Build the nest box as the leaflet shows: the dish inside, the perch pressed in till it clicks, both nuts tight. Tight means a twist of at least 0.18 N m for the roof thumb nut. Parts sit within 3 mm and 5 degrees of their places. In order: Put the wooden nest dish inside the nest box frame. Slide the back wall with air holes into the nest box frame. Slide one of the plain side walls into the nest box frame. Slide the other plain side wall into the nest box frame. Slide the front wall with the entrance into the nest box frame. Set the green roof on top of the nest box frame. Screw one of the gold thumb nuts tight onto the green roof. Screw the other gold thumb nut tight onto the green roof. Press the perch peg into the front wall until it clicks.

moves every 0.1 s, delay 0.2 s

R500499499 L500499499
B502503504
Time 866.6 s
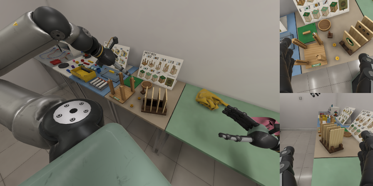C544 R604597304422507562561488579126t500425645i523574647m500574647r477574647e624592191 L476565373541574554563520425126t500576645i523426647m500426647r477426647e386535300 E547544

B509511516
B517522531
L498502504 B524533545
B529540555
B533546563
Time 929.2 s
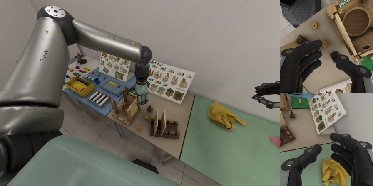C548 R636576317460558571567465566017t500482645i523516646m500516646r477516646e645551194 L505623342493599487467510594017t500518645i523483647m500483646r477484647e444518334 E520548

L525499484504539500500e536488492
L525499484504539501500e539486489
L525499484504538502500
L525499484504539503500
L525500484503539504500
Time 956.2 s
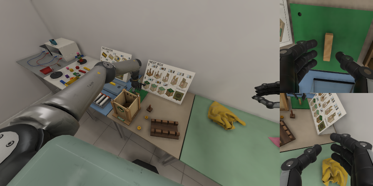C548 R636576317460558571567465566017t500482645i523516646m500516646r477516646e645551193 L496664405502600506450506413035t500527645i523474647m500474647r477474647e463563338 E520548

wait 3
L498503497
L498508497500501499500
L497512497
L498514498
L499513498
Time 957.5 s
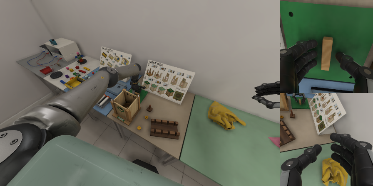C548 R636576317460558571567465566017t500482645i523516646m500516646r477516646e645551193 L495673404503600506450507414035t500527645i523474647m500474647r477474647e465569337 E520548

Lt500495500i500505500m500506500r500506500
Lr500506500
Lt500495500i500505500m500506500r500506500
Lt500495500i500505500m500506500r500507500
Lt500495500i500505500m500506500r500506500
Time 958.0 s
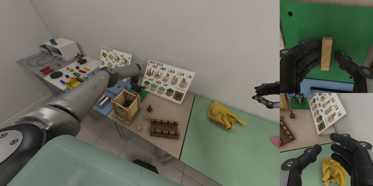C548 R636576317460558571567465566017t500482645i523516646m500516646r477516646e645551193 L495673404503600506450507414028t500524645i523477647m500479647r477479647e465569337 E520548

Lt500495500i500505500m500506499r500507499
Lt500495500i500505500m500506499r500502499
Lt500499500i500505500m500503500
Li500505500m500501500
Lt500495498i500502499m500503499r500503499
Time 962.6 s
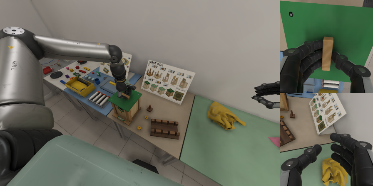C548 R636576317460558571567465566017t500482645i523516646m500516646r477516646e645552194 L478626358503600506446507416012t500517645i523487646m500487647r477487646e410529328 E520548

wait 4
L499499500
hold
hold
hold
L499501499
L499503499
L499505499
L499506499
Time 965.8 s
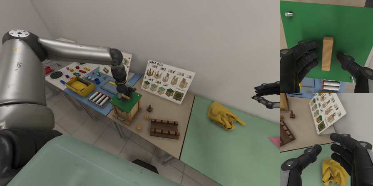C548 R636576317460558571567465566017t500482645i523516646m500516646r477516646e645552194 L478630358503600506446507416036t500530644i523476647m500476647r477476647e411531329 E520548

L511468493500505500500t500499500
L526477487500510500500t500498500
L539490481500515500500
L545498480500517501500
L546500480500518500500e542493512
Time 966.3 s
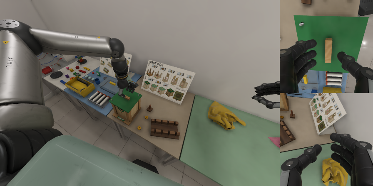C548 R637576317460558571567465566017t500482645i523516646m500516646r477516646e645552194 L484617355504600506440507421041t500531645i523472647m500472647r477473647e414524329 E520548

L544502480500518500500e541492509
L542504480500517499500
L534515483500513499500
L525528487500510499500
L513536493500506500500
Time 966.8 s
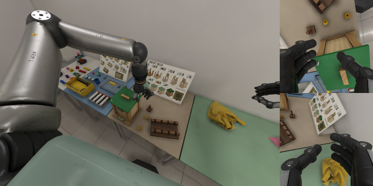C548 R636576317460558571567465566017t500482645i523516646m500516646r477516646e645552194 L509618344505600505417507445040t500530645i523472647m500472647r477472647e435521334 E520548

L504540498
L500540500500500499500e509523506
L498541499e508523505
L498541499e509524504
L499540499
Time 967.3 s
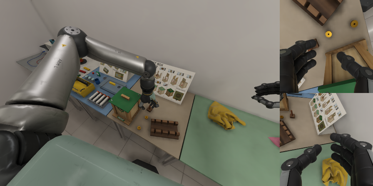C548 R636576317460558571567465566017t500482645i523516646m500516646r477516646e645552194 L516638341505600504412506453040t500530645i523472647m500472647r477472647e446532338 E520548

L499539500
L499537500
L498530500
L499519499
L499509499
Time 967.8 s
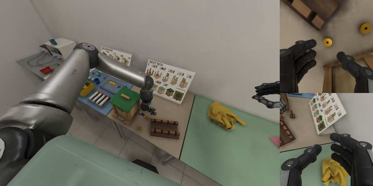C548 R636576317460558571567465566017t500482645i523516646m500516646r477516646e645552194 L516660341505600504412506453040t500530645i523472647m500472647r477472647e450546340 E520548

L499502499
hold
hold
L499504500
L499509500
L499511500e507506500
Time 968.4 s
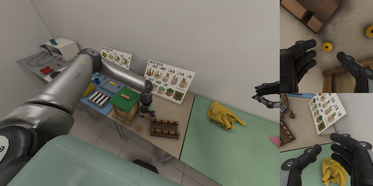C548 R636576317460558571567465566017t500482645i523516646m500516646r477516646e645552194 L516665341506600504412507453040t500530645i523472647m500472647r477472647e451550340 E520548

Re499500501 L499512500
L499512500
L498512499499500500500
L499511500
L500508500
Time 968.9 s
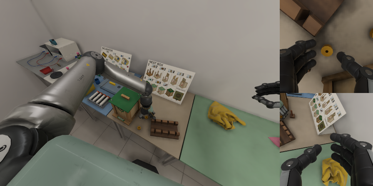C548 R636576317460558571567465566017t500482645i523516646m500516646r477516646e645552194 L516672341506600504412507453040t500530645i523472647m500472647r477472647e453553340 E520548

L499505500
hold
Lt500498500i500502500m500503500r500502500
Lt500495500i500505500m500506500r500506500
L499501499t500491500i500509500m500509500r500509500
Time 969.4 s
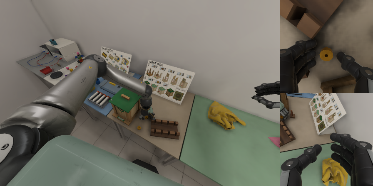C548 R636576317460558571567465566017t500482645i523516646m500516646r477516646e645552194 L516675341505600503412506453040t500530645i523472647m500472647r477472647e454556340 E520548

Lt500489500i500511500m500511500r500511500
Lt500489500i500505500m500506500r500506500
Lt500495500i500505500m500506500r500506500
Lt500499499i500501499m500503498r500501499
Lt500496498i500502499m500506498r500502499
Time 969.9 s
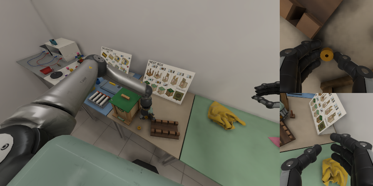C548 R636576317460558571567465566017t500482645i523516646m500516646r477516646e645552194 L516675341505600503412506453022t500521645i523482647m500482648r477483647e455556340 E520548

Lt500492496i500503498m500507497r500503498
Lt500491497i500503499
Li500503499m500508497r500503499
hold
hold
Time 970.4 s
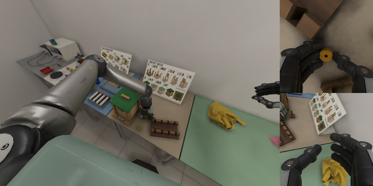C548 R636576317460558571567465566017t500482645i523516646m500516646r477516646e645552194 L517676341505600503412506453020t500519644i523486645m500481647r477487645e454556340 E520548

R491502499501498499500t500496500i500504500m500504500r500504500 L499494499
R482506500501496497500t500493500i500508500m500508500r500508500 L499487499
R471510501502494495500t500490500i500510500m500510500r500510500 L499482499
R461513503504491493500t500488500i500511500m500511500r500511500 L498477500
R455515503505489492500t500488500i500512500m500512500r500512500 L498470499
R452517504504489492500t500488500i500512500m500512500r500512500 L499463500e495474500
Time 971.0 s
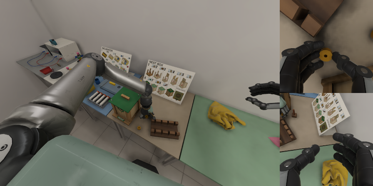C548 R629579318458558570561462569029t500476645i523523646m500523646r477523646e645552194 L516671341505600503412506453020t500519644i523487645m500481647r477488645e453553340 E520548

R453518504504489492500t500488500i500512500m500512500r500512500 L497458502500497501500
R452518504505488492500t500487500i500512500m500512500r500512500 L495452506500493501500
R452518504505488492500t500487500i500512500m500512500r500512500 L492451510499488500500
R452516504505489492500t500487500i500512500m500512500r500512500 L488452513499483500500e484474495
R452516504506489493500t500487500i500512500m500512500r500512500 L487453515500481500500e485474494
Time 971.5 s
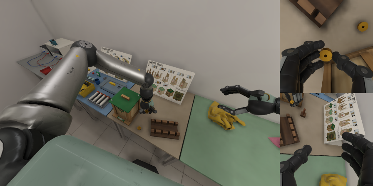C548 R604589321453559565539447576063t500459645i523540647m500540647r477540647e645561200 L516651342505600504414506449020t500519644i523487645m500481647r477488645e448541340 E520548

R452517504506488493500t500487500i500511500m500511500r500511500 L487453516500480501500e486477494
R453517504505488493500t500487500i500511500m500511500r500511500 L484459521500475501500m500510497e486481494
R453518505505488493500t500489500i500508500m500508500r500508500 L480468526500470500500
R453518505506489493500 L479481527500468500500
R452517505506489493500 L480495525500471500500
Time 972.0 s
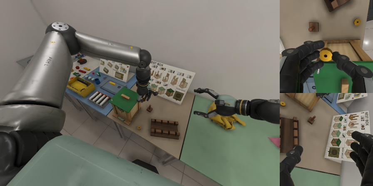C548 R579599324447560560513436576099t500441645i523558647m500558647r477558647e643575214 L509625352503600505440506420020t500519644i523487645m500481647r477488645e438527337 E520548

R453517504506488493500t500500499 L486505517501480500500
R453517504506488494500 L493509509501489500500
R454517504506489494500 L498506502
R453517504507489494500
R453517504507488494500
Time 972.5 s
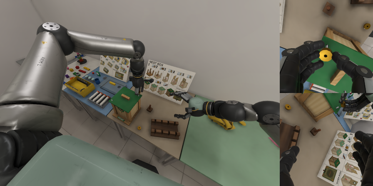C548 R553609327443561555488428568109t500436645i523562647m500562647r477562647e636589231 L501623363501600507481507402020t500519644i523487645m500481647r477488645e434528336 E520548

R453517504507488494500 L499500499
R453517505507489494500 L499500499
R453518505507489495500e474514526
R453518504507488495500
R455517504507488495500
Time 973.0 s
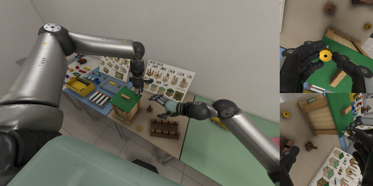C548 R527619330438562549465423553109t500436645i523562647m500562647r477562647e623600247 L501624363501600507481507402020t500519644i523487645m500481647r477488645e434529336 E520548

R459517503507490496500
R464519503506491497500
R478519501504495498500
R492516499502498499500
R500508498
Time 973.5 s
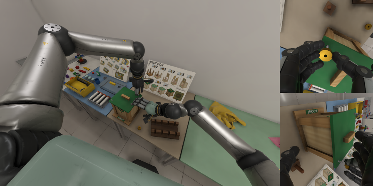C548 R503630333434561543449421535109t500436645i523562647m500562647r477562647e608607258 L501624363501600507481507402020t500519644i523487645m500481647r477488645e434529336 E520548

R501502498
Lt500495498m500511496
hold
hold
hold
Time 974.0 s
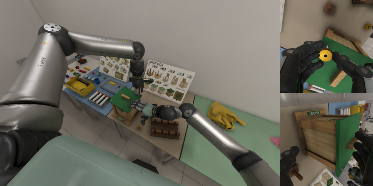C548 R501634333434561543448421532109t500436645i523562647m500562647r477562647e606609257 L501624363501600507481507402020t500519644i523487645m500481647r477488645e434529336 E520548

hold
R501498498 L501498498
hold
L501499499
hold
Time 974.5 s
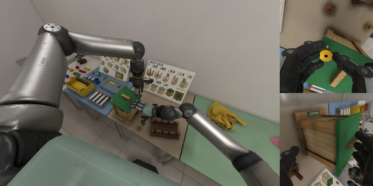C548 R501634333434561543448421533109t500436645i523562647m500562647r477562647e607609257 L501623363501600507481507402020t500519644i523487645m500481647r477488645e434529336 E520548

hold
R496504501 L500501498501499499500
R491508504 L500502497503499498500
R488512505 L500503498
R488513505 L500503499
R492512504500500501500 L500503499
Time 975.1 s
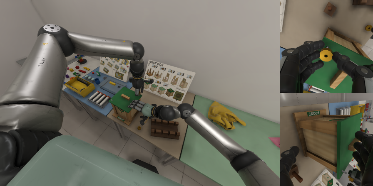C548 R499636334434561543448421533109t500436645i523562647m500562647r477562647e605610258 L501624363502600509482509402020t500519644i523487645m500481647r477488645e433529336 E520548

R497512502 L500503499e505500501
R499511499 L500504499
R500510498 L501504498
R501512498 L500504498
R500513498 L500504499
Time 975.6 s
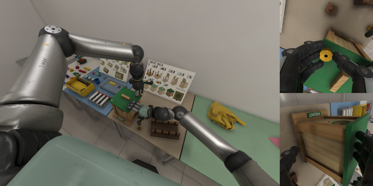C548 R496643336433561543449420532110t500436645i523564647m500564647r477564647e601613257 L502627363502600509482510402020t500520644i523487645m500481647r477488645e433530336 E520548

R500511498i500495501m500495501r500495501 L500504499
Ri500492502m500492502r500492502
Ri500490502m500490502r500490502 L500499499
Ri500488503m500488503r500489503 L500499499
Ri500487503m500488503r500488503
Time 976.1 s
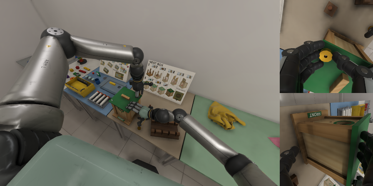C548 R496645336432558544451419531116t500436644i523570645m500570645r477570645e601614255 L501629363502600509482510402020t500519644i523487645m500481647r477488645e433532337 E520548

Ri500486503m500487503r500487503 L500499499498500501500
Ri500485503m500486503r500486503 L500498499496500502500
Ri500485504m500485504r500486504 L500498500495500502500
Ri500484504m500485504r500485504 L500499500495505502500
Ri500484504m500484504r500485504 L500499499497525501500
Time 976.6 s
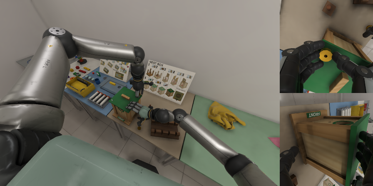C548 R495645336431558544451418531114t500435644i523568645m500567645r477567645e601614255 L502629363501600505482506402020t500519644i523487645m500481647r477489645e435531337 E520548

Ri500484503m500484503r500485503 L500500499499547501500e508491499
Ri500484503m500484503r500485503 L500500499500557501500
Ri500484503r500485503 L500499498500559501500e507488498
Ri500483503m500484503r500484502 L500500498499559501500
L500500498500559501500e507488497
